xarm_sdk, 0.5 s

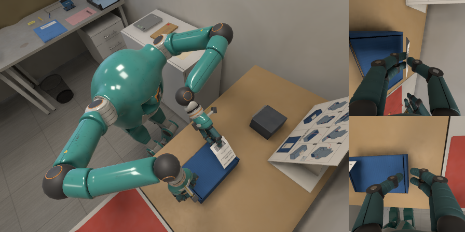R 536 -286 967, 17 5 -98, -24 -97 -9, 14, tips 0 -16 146, 12 15 146, -12 14 147. L 548 -78 978, 71 -19 -68, 66 -18 73, 0, tips 0 7 145, 12 -6 145, -12 -5 146. Base. Camera 654 -380 1678, -40 39 -83, 83 54 -14
right.set_servo_cartesian([535.5, -286.5, 967.3, -174.6, -8.6, -14.9])
right.set_gripper_position(92)
right.move_thumb(0.0, -16.2, 145.9)
right.move_index(11.5, 14.8, 146.5)
right.move_middle(-11.5, 14.2, 146.7)
left.set_servo_cartesian([548.3, -77.7, 977.9, 132.9, -0.2, 74.6])
left.set_gripper_position(0)
left.move_thumb(0.0, 7.4, 144.7)
left.move_index(11.5, -5.5, 145.0)
left.move_middle(-11.5, -4.7, 145.9)
base.move(0.0, 0.0, 0.0)

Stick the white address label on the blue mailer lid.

right.set_servo_cartesian([535.6, -286.7, 967.1, -174.6, -8.6, -14.9])
right.set_gripper_position(93)
right.move_index(11.5, 15.0, 146.5)
right.move_middle(-11.5, 14.4, 146.7)
left.set_servo_cartesian([524.0, -163.2, 971.5, 132.2, 0.1, 75.3])
left.set_gripper_position(1)
left.move_thumb(0.0, -6.4, 137.6)
left.move_index(11.5, 3.0, 141.0)
left.move_middle(-11.5, 5.5, 141.1)
base.move(0.0, -0.1, 0.0)
